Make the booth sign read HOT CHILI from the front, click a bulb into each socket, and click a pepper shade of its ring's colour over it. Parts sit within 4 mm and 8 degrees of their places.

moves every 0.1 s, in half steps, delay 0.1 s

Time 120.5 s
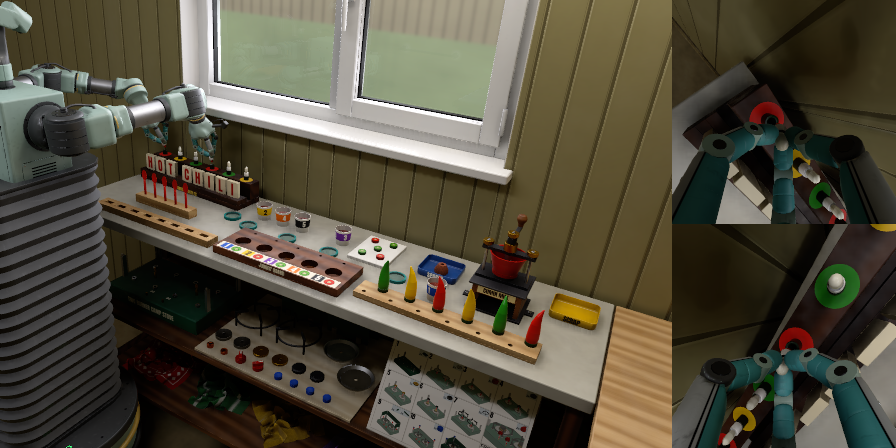C524 R392658746521592533451540422005t500489646i508504646m490505646e393591657 L339658778527586542546450573005t500509646i512493646m493495646e257597728

Rt499524485i466484470m533482470 L499498496t503483490i471517477m520512485
R499500496499500502500t499529479i462481461m538479461 L497502497499500502500t503478487i467519472m525514480
R499502496497500503500t499530478i461481459m539479459 L496506499497500505500t503478486i466519470m525515479
R499508496495502503500t499530478 L496512501493500506500t503478486
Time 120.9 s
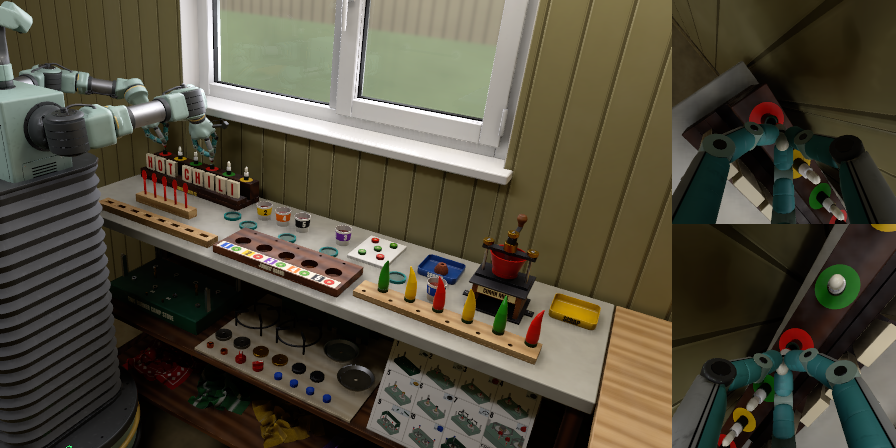C524 R392658746521592533451539422004t500490646i508504646m490505646e393592658 L339659779527587542546450573005t500509646i512493646m493495646e258597728

R500512498495500503500t499530478 L499514502490500509500t503478486m526515479
R502514501491500506500t499529479 L502516508481500513500t503478486
R503516503487500507500t499529479 L505514511472500520500t503478486i466520470
R503520503484500510500t499529479 L506518509471500518500t503478486
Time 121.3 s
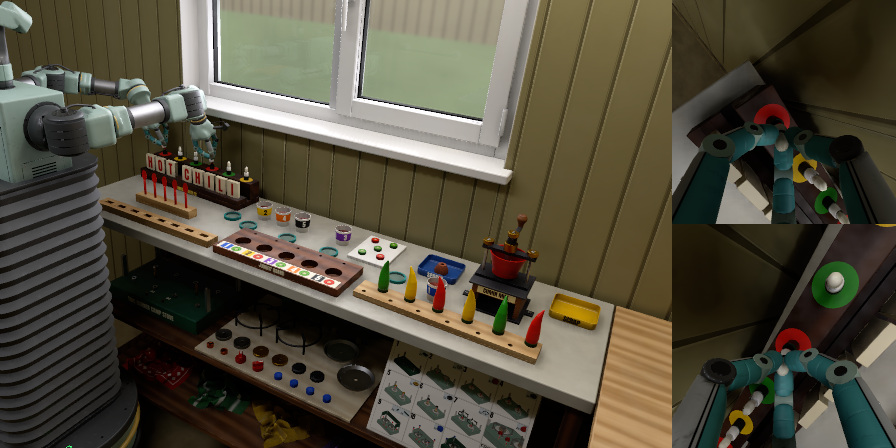C524 R392660746519594529450535421004t500490645i508505646m490506646e390593660 L338662780522591536549458577005t500509646i512493646m493495646e265598726

R503528503484500510500 L507524502479500514500t503477485i466520468m527515477
R502534501488500509500 L500536500t503474482i463522463m530517473
R500538500 L500548500495500503500t503471479i460523458m533519468
R499548496 L498548499t500471479i465520469
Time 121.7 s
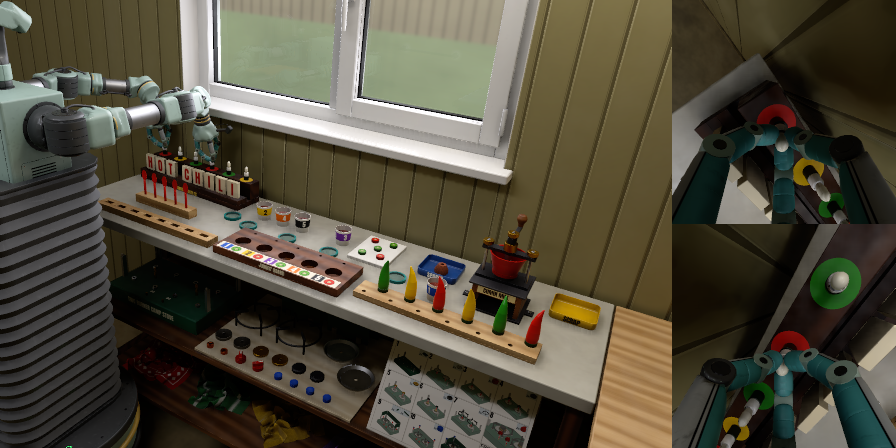C524 R393663747514596523448527419004t500490645i508504646m490505645e385596663 L339664780516595526551470581005t500509646i512494646m493496645e273599723

R500560498t500531476i463479460m538479462 L498560499t500469477i463520466m534520465
R500562500 L500562500t500467474i461521463m536520462
hold
R500560502i463482463m538482464 Lt500465473i460518464m535518464
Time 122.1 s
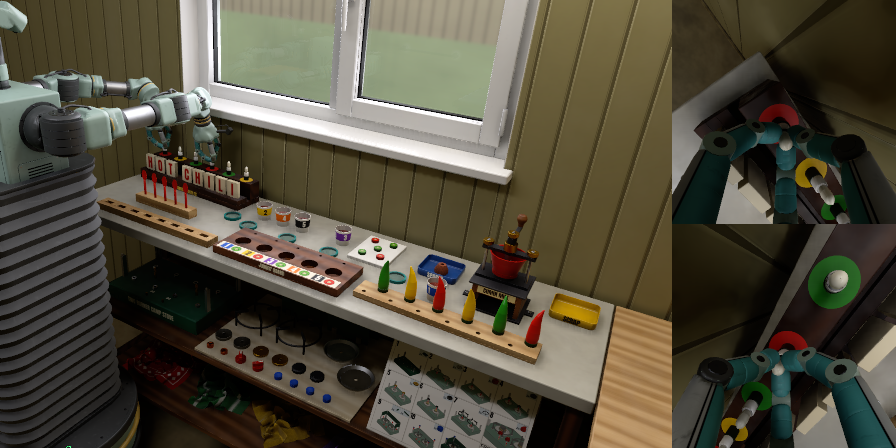C524 R392664746513596523448527419005t500486646i507501644m489502644e382599665 L339665779516595526551469580005t500512647i513498645m494499644e276601722

L500558506
hold
hold
R501560504492500502500 L498560507490500501500
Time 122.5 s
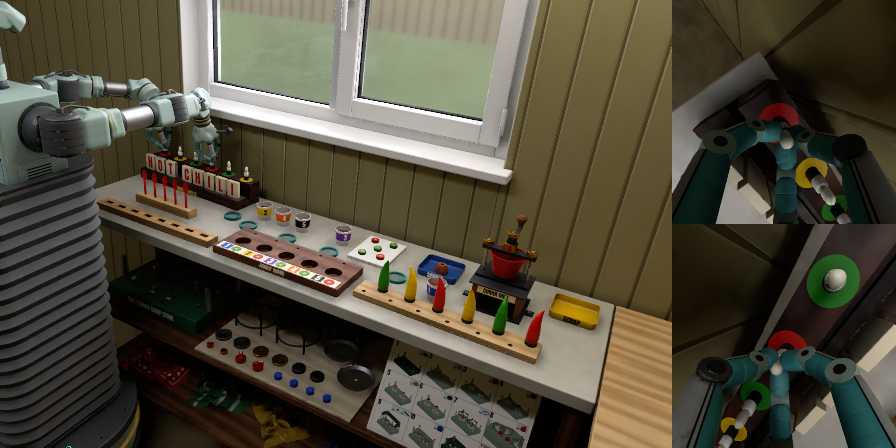C524 R392664746513596523448527419006t500485647i507500644m489501644e382599665 L339665779516595527551469580005t500512647i514498645m494500643e277602722

R501562504 L498562509485500500500
R501562506490500502500 L499564511484500500500
R501564506490500502500 L497564511482500501500
hold
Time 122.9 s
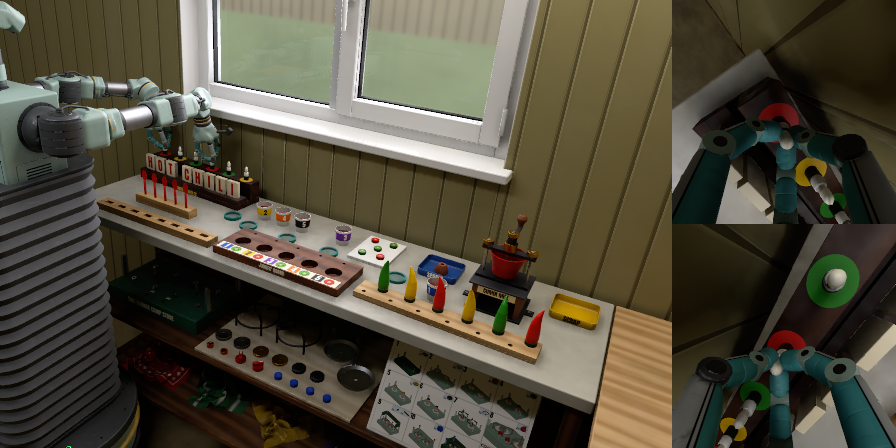C524 R392664746513597522448525418006t500485647i507500644m489501644e379600667 L339665780517596522551472582005t500512646i514498645m494499643e280603720

L498566509
hold
hold
L498566507494500501500
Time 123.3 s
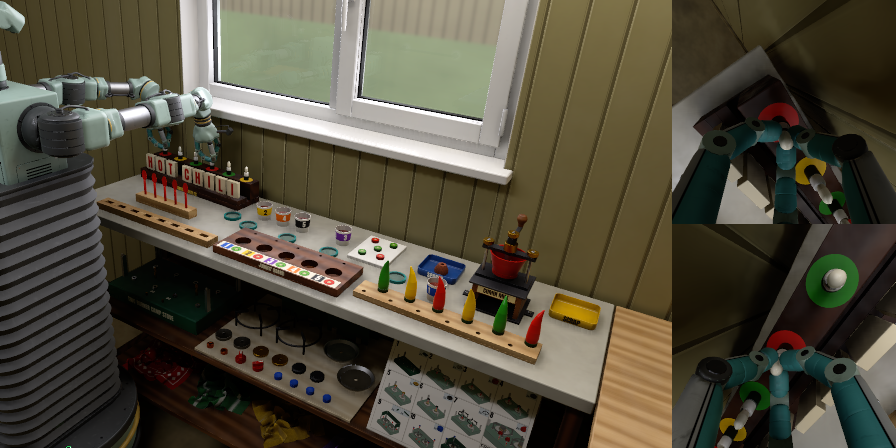C524 R392664746512597521448524418006t500485647i507500643m489501644e378600667 L339665780517596520551474582005t500511646i514498645m494499643e283603719

hold
hold
hold
R503564505492500502500 L498566509493500504500
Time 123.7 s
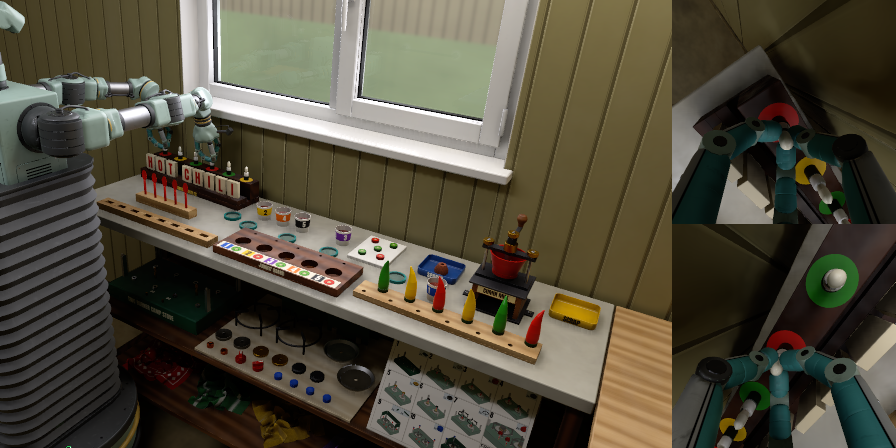C524 R392664746512597521448524418006t500485647i507500643m489501644e378600667 L339665780518596520551474582005t500512646i514498645m494499643e283603719

L498566509491500504500
R503564505491500504500 L498566509491500506500
L498566507491498506500e567538456
R503564505 Le554536461
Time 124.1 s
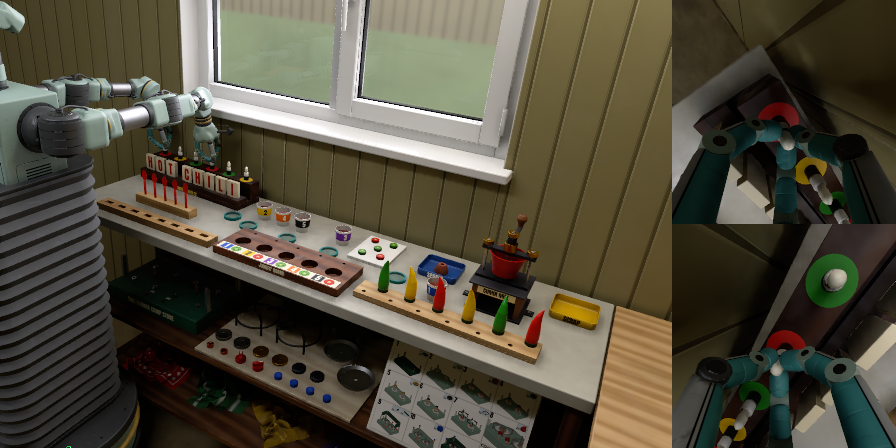C524 R392664746511597520448523418006t500486647i507500643m489501644e376601668 L340665780516597519551476582006t500512646i515498645m495499643e287604717

hold
hold
hold
hold
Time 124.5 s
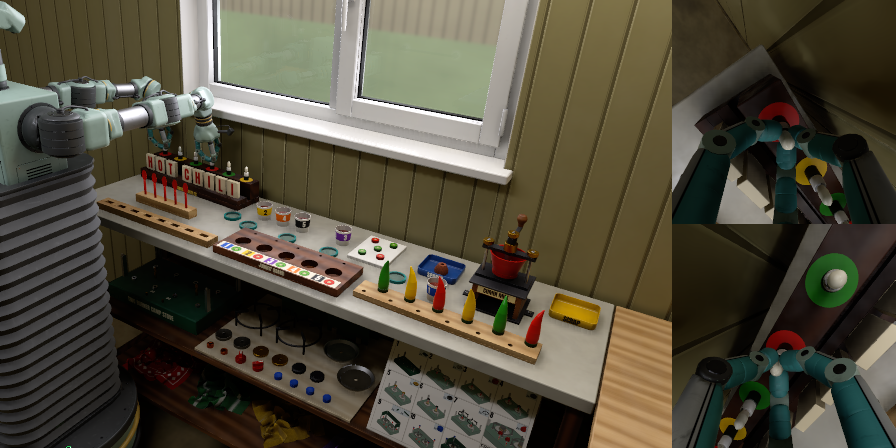C524 R392664746511598519447522418006t500486647i507500643m489501643e375601669 L340665780515597518551476583006t500512646i515498645m495500643e294605712

hold
R503552505t500520489i479490485m522490486 L498552509494500501500t500480489i476510485m520510485e457514525
R501542504496500501500t500501500i499500500m501500500 L497542505496500501500t500501500i499500500m501500500e423502546
R500530502t500499500i501501500m499501500 L496530501498500500500t500502500i501500500m499500500e410490554
R500516502498500500500t500498500i502502501m499502501 L495518497t500503500i502499501m497499500e424488540
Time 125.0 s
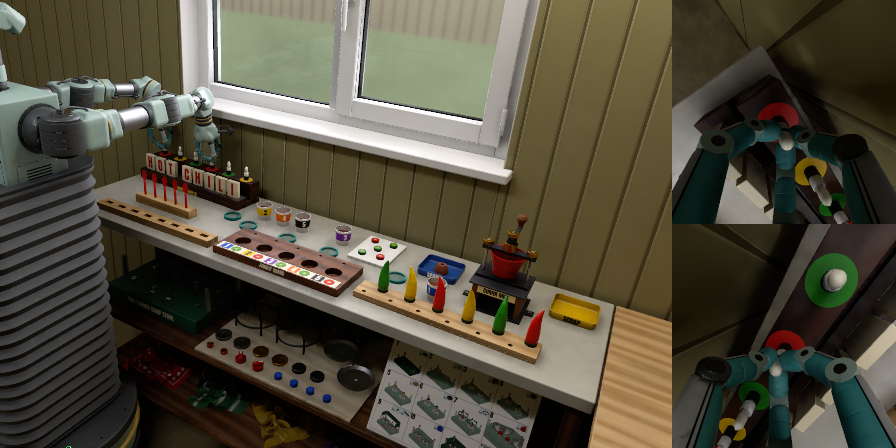C524 R392664746511598519447522418008t500484647i507499643m488500643e375601668 L340666780515597519551476582006t500512646i515497644m495499643e291604715

R500496500500500500500t500498499i503503501m498502501 L495506497501500498500t500502500i503497502m496497501
R499486496502500500500t500493499i510507502m492506502 L496494493t500507499i507493502m489492502
R498484492t500492499i514511503m489509503 L496482493t500510499i508491501m486489502
R495480489505500497500t500495500i514512503m489511503 L495474489505500497500t500508500i507490501m487489502
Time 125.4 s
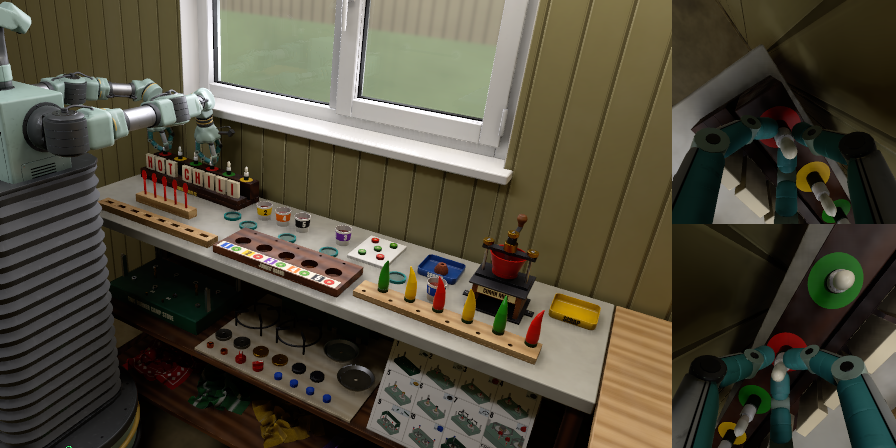C524 R393666747510598518447521418016t500480647i512503644m485504644e381599666 L340668781515597518551477583017t500518647i519495645m489497644e280602721

R497472486513500493500i507507502m496506502 L493476487515500492500i501495501m493494502
R496468484519500487500i501502501m500502501 L493476487523500486500t500500501i498499501
R497462480525498483500 L493474487532500480500m501500501
R497458474525494483500 L496474483537500476500t500499500i498501500
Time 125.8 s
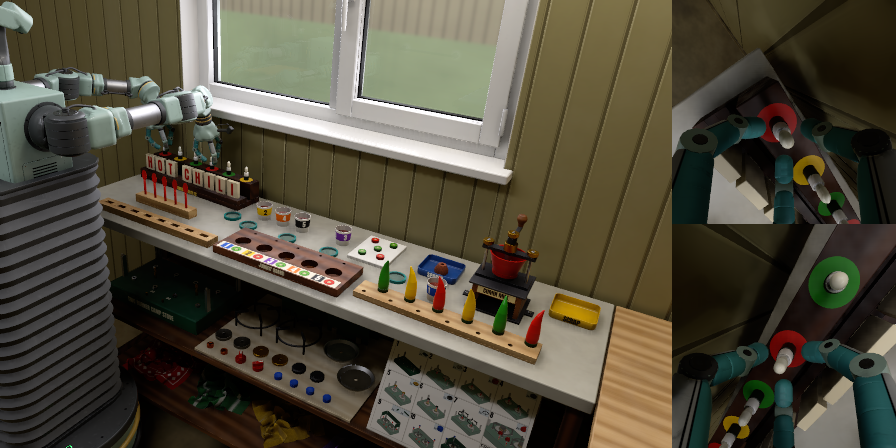C524 R393662746514596525448529419035t500475647i523513646m477513647e390594660 L339664780519595526550468580036t500526647i523487647m477487646e267598725

R498454461516486490500 L497474472533496477500m501500500
R500452444502474500500 L500474461523490484500
R503450429489466505500 L502474442504482493500
R504448418484462508500 L503478423488474503500
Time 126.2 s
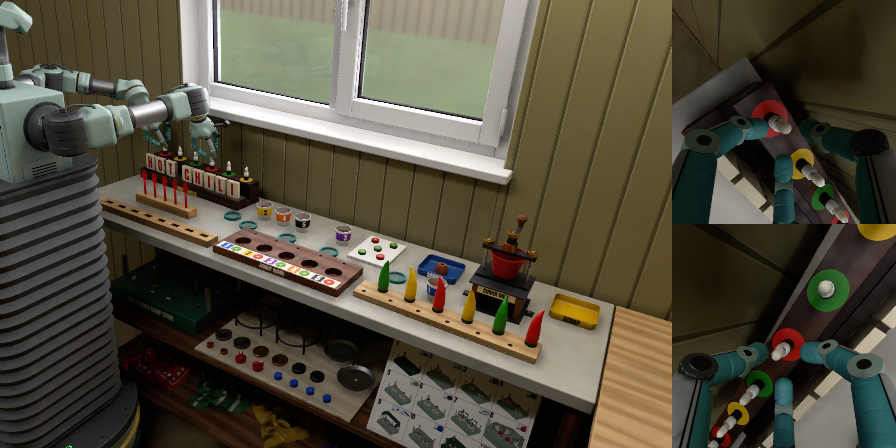C524 R393656742518592533455538419034t500475647i522512647m478512647e398589653 L339660777527587541544451575034t500525647i522488647m479487647e258596728

R504452418482462509500 L502484409476468510500
R503456423482464509500 L503486398469464516500
R500468442485472506500 L501488399467466517500
R499480463 L501488405469468516500
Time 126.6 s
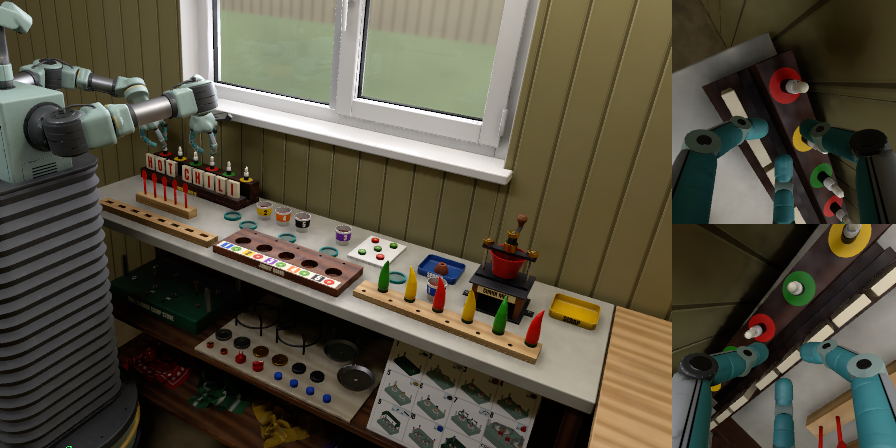C524 R393648730508596528471529409034t500475647i522512647m478512647e405583645 L340658765519591537534459585034t500525647i522488647m479487646e260592727

L500490426476474512500
L498494453
hold
R498498499
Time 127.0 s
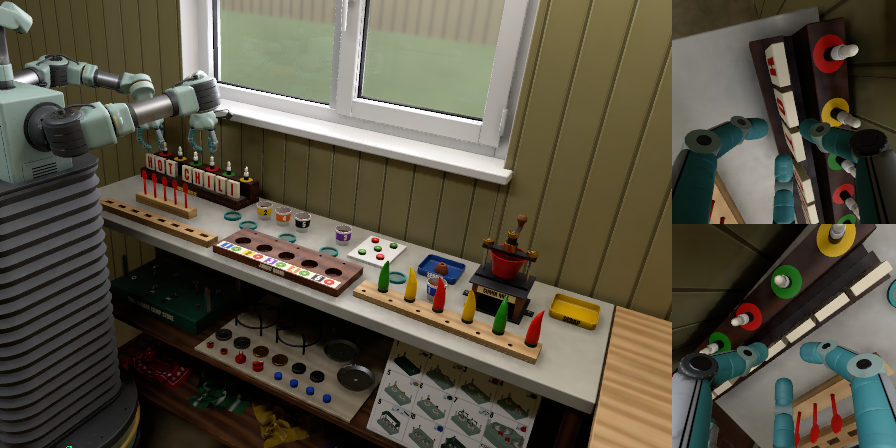C524 R393646725505597524478525406034t500475647i522512647m478512647e407581642 L340656752507596526522473594034t500525647i522488647m479487646e266588725

hold
hold
hold
B500497499
B501491496
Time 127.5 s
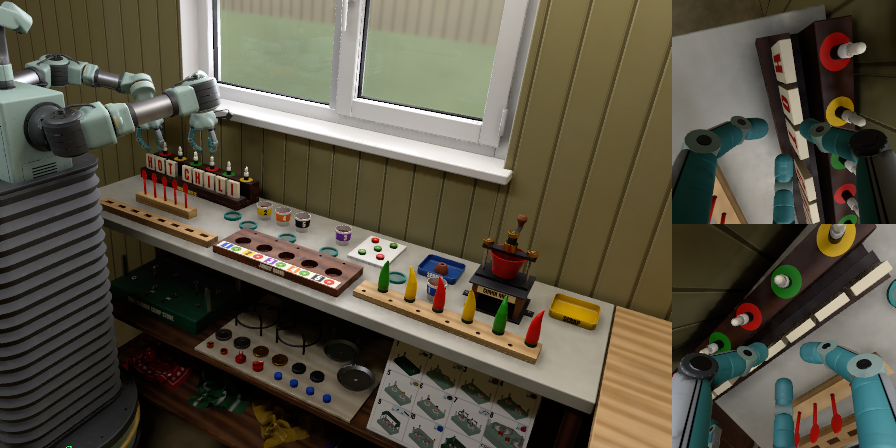C524 R393646725505597524477524406034t500475647i522512647m478512647e407581642 L340656751507597525521474594034t500525647i522488647m479487646e267588725

B501485494
B502479491
B502473489
B502467486
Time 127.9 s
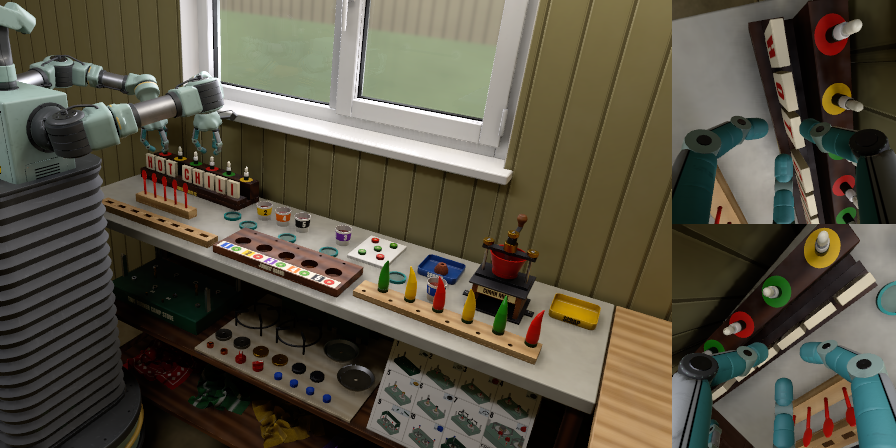C524 R399646722505597524476524406034t500475647i522512647m478512647e412581638 L346656749508597525523474594034t500525647i522488647m479487646e273588723

B502462485
B503457482
B503452480
B503447478
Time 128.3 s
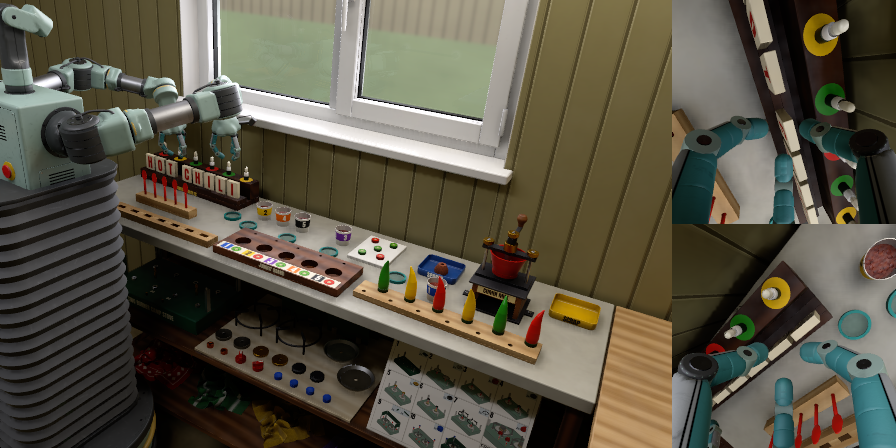C524 R421646708506597524471524407034t500475647i522512647m478512647e432581622 L369656738509597524528474593034t500525647i522488647m479487646e298588715

B503443477
B504439475
B504436474
B504433472
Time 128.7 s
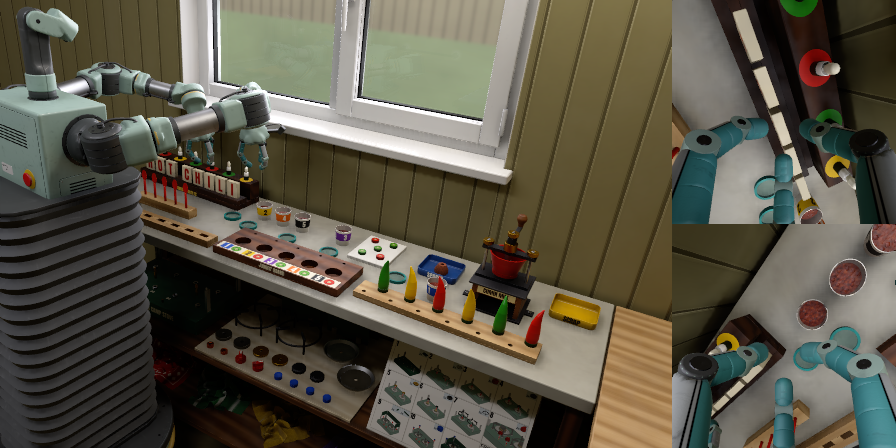C524 R449646688508597523465524410034t500475647i522512647m478512647e455581601 L400656721510597524534474590034t500525647i522488647m479487646e328588703

B504430471
B504428470
B504427470
B503426470
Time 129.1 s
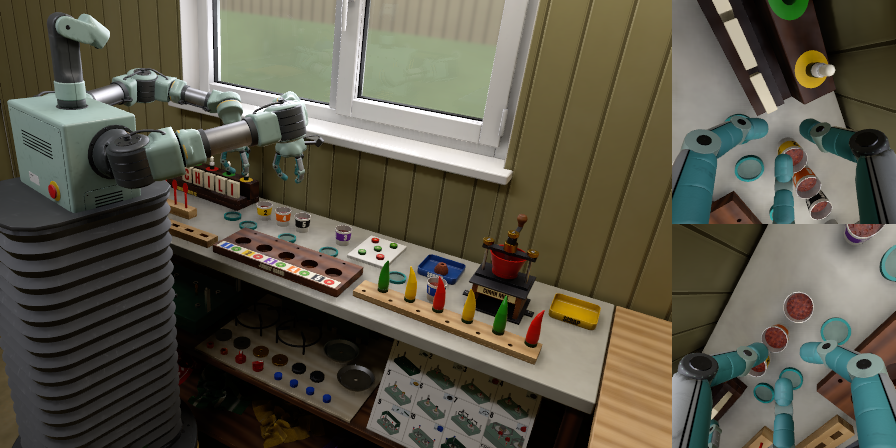C524 R482646662510597522458524413034t500475647i522512647m478512647e481581574 L435657698512597523541474587034t500525647i522488647m479487646e362588686

B504426470
B504426469
B504426469
B503427470
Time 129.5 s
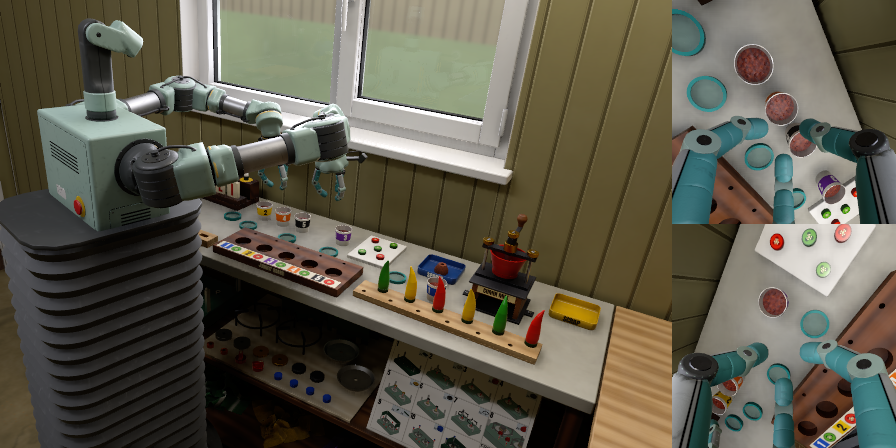C524 R510646635511597522451524416034t500475647i522512647m478512647e499581551 L466656675514597522548474584034t500525647i522488647m479487646e388588671

B504429471
B504431471
B504433472
B503436474
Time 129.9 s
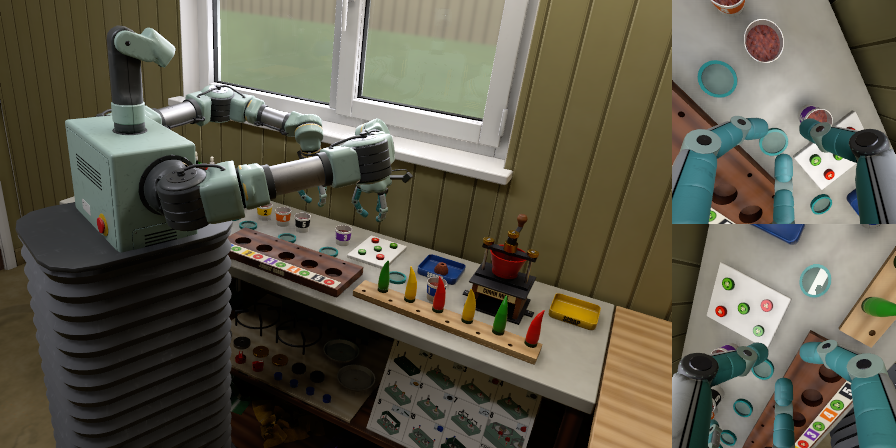C524 R538646602513597521444524421034t500475647i522512647m478512647e520581520 L498656646515597521555474580034t500525647i522488647m479487646e420588649

B503440476
B503444477
B503448478
B503452480
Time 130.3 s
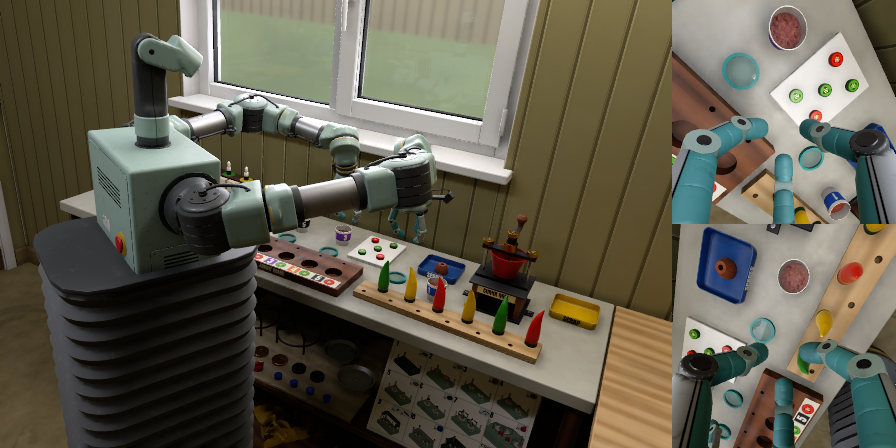C524 R562646570515597520438524425034t500475647i522512647m478512647e539581487 L525656616517597520561474575034t500525647i522488647m479487646e450588623

B503457483
B503463485
B502469487
B502474489
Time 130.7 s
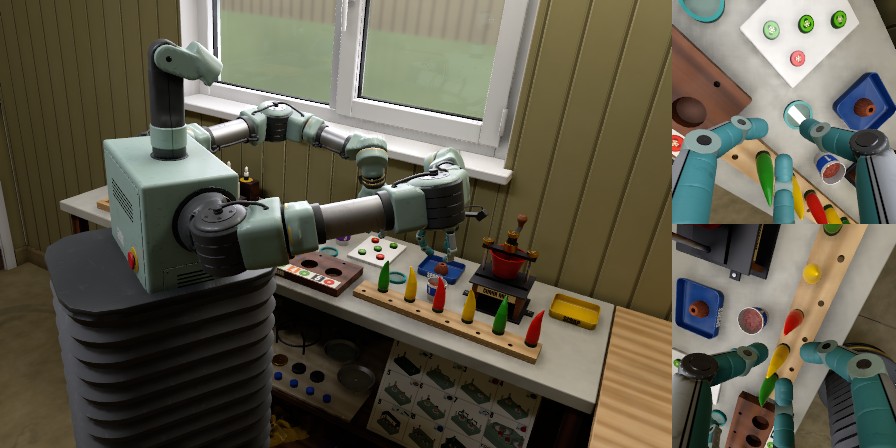C524 R576646549515597519435524428034t500475647i522512647m478512647e548581469 L541656597518597519564474572034t500525647i522488647m479487646e465588609

B501480492
B501486494
B501492497
hold
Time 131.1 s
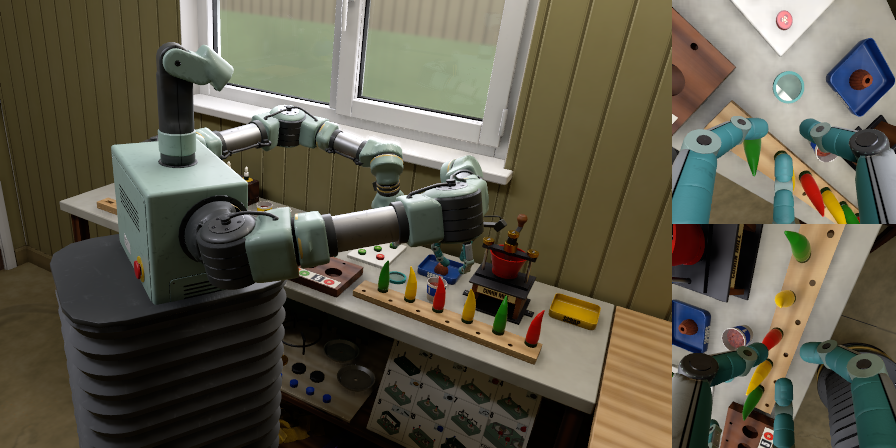C524 R581646539516597519433525430034t500475647i522512647m478512647e551581461 L548656589518597518566474571034t500525647i522488647m479487646e471588603

hold
hold
hold
hold
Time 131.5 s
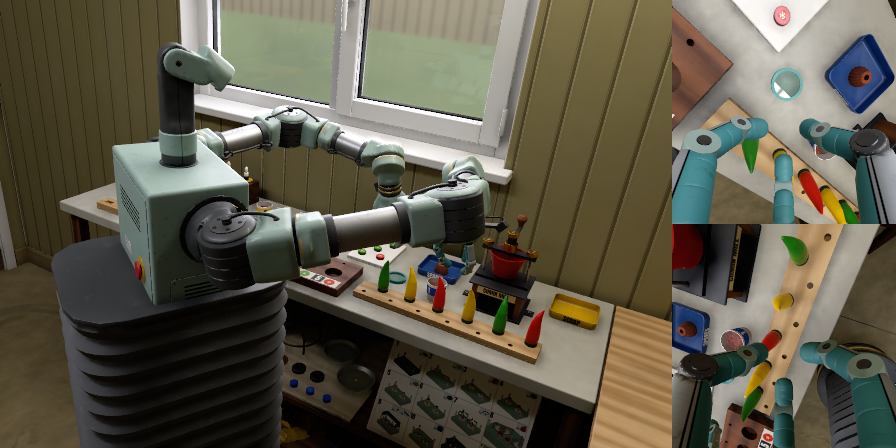C524 R581646540516597518433524430034t500475647i522512647m478512647e551581461 L548657589519597518566474571034t500525647i522488647m479487646e471588603

hold
hold
hold
hold
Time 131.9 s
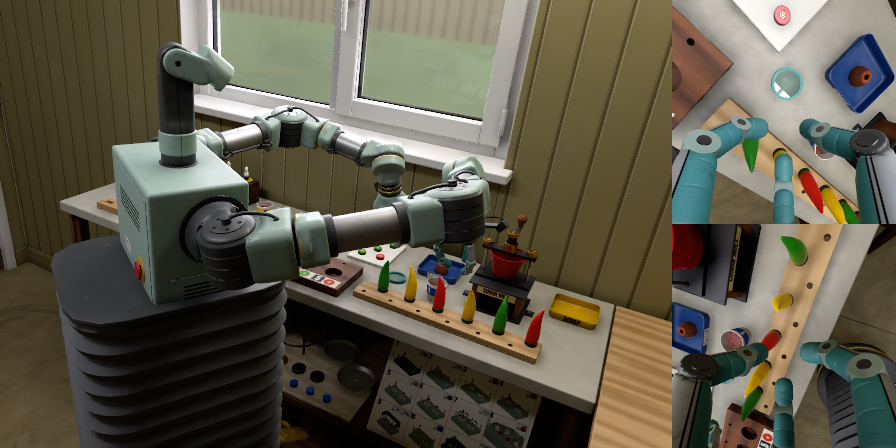C524 R581646539516597518433524430034t500475647i522512647m478512647e551581461 L548656589518597518566474571034t500525647i522488647m479487646e471588603

R514512507500492500500t500496500i503502500m497502500 L489498482500492500500t500504500i503498500m497499500
R534526512500482498500t500488500i510506500m490506500 L484498463500482500500t500512500i510494500m490494500
R557548523501472498500t500488500i510506500m490506500 L478502439500472502500t500512500i510494500m489494500
R570560525501466496500 L474506430500468502500
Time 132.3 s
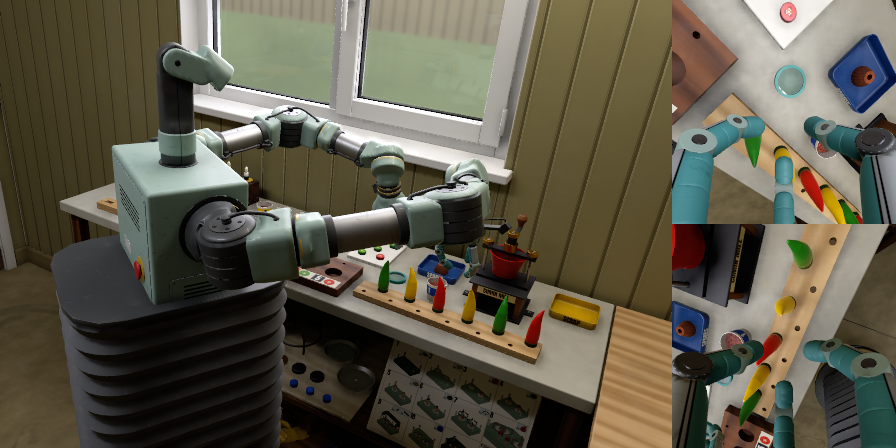C524 R585649541515597519438525425051t500465647i529517647m471517647e551584464 L546657585517597519561474575051t500534647i529483647m471483647e472588602

R564566523501470498500 L476516438500472502500
R546560517501478498500 L481524451500478500500
R523542509501488498500 L486522470500486500500
hold
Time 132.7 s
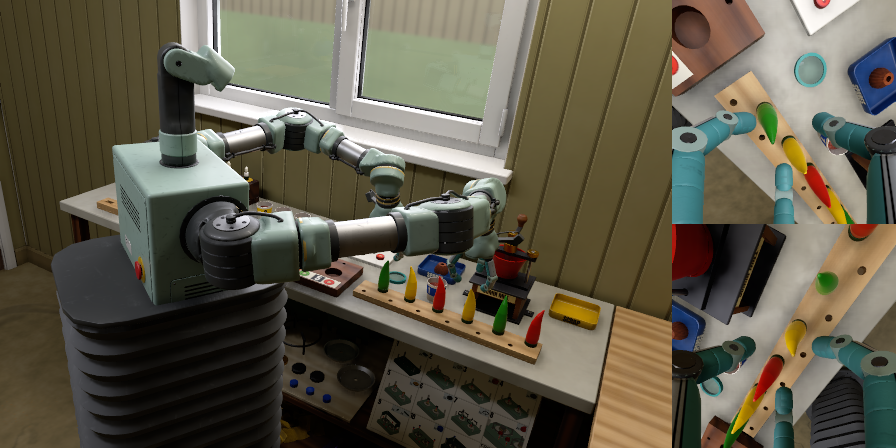C524 R594659545513597522449525418058t500462647i532518647m468518647e550591470 L544659577514597522551474582059t500537647i532482647m467481647e475588599

hold
hold
hold
hold
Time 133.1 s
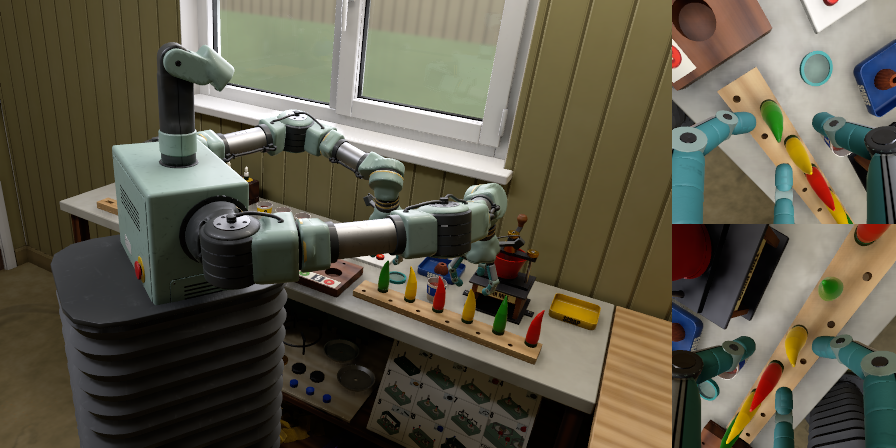C524 R595661545513597522450526417059t500462647i532519647m468519647e550593471 L543661575513597522549474583059t500537647i532482647m467481647e476590598

L498498500
hold
hold
L496498501
hold
hold
L498498500
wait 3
R498512499500498500500t500505500i496498500m505497500 L496514499t500495500i496502500m504502500
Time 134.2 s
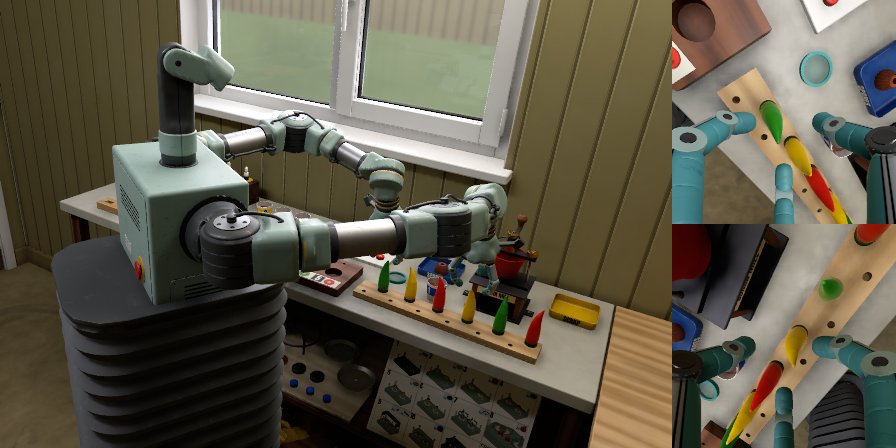C524 R595661545513597522450526417059t500462647i532519647m468519647e550593471 L543661576513597522549474583059t500537647i532482647m467481647e476590599

R498530499 L496532499
R498558499t500505500i496498500 L496558499t500495500i496502500m504502500
R498574499t500505500i496498500m505497500 L498574499t500495500i496502500m504503500
R498582499t500505500i496498500m505497500 L498582500t500495500i496502500m504503500
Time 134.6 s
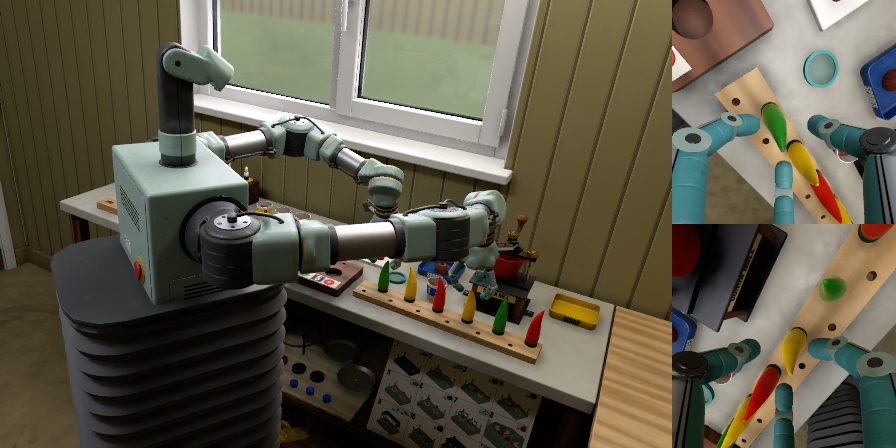C524 R595668545513597522451526417047t500469647i528516647m473515647e550598472 L543668576513597522549474583048t500531647i528484647m472484646e476595598

R496582499t500505500i496497500m505497500 L498582500502502500500t500495500i496502500m504502500
R496566499t500505500i496497500m505497500 L496568501t500495500i496502500m504502500
R496548499t500505500i496497500m505497500 L496548499t500495500i496503500m504502500
R496526499t500505500i496498500m505497500 L496528499500500500500t500495500i496503500m504502500
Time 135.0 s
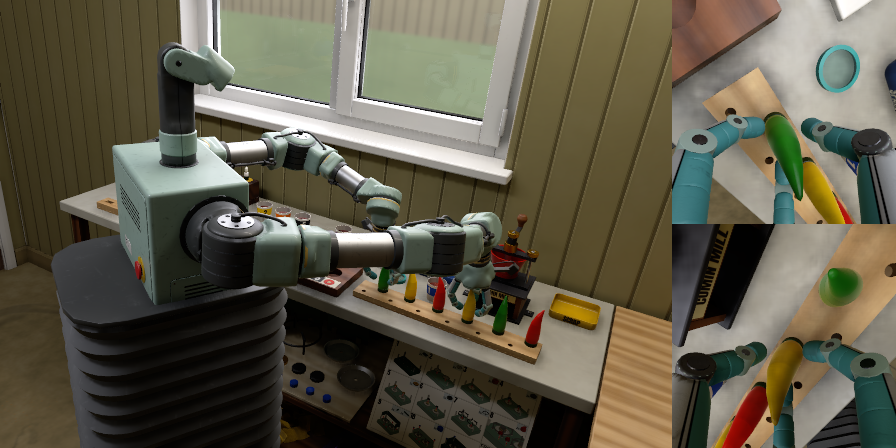C524 R595679545513597522451526417034t500475647i523513647m479512647e549605474 L543680576513597522550474583037t500525647i523486647m476486646e477602597

R495514497t500505500i496498500m505497500 Lt500495500i496503500m504502500
Rt500505500i496498500m505497500 Lt500495500i496502500m504502500
Rt500501500i496498500m501500500 L498500500t500495500i496502500m504503500
Rt500499500i496498500 L498500499t500497500i495502500m504503500
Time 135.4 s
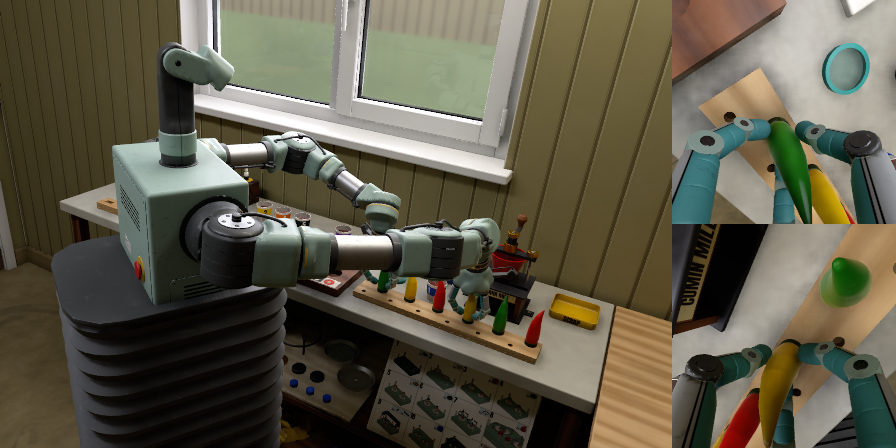C524 R595681545513597522451526417027t500479647i520511647m482510647e549607474 L543682576513597522550474583027t500520647i519489647m480488647e477604597

R498496499t500506497i494496497m508495496 L498496499t500496498i494503498m505503498
R496470499t500516493i484491491m519489489 L498472499t500486493i483510491m517509491
R494438500t500520491i479489488m524486486 L498442500t500478487i474515482m527515482
R481400497501508498500t500518492i480489488 L499404511501504498500t500476486i471517479m529517480
R463376493501516498500 L495382522503510497500t500478488
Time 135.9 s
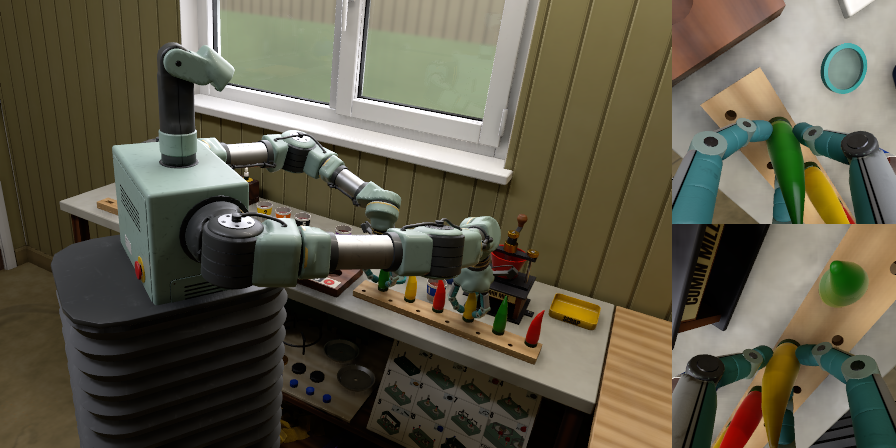C524 R595679545513597522451526417023t500481646i518510646m484510646e549605473 L543679576513597522550474583023t500517646i518490646m482489646e477602598

R437370489503526495500 L491384546505522495500
R418372488505534495500 L489400569508534492500
R406380487507540494500 L487418588510540489500
R404386487507544494500t500518491i478488487m523485485 L489430594509544487500
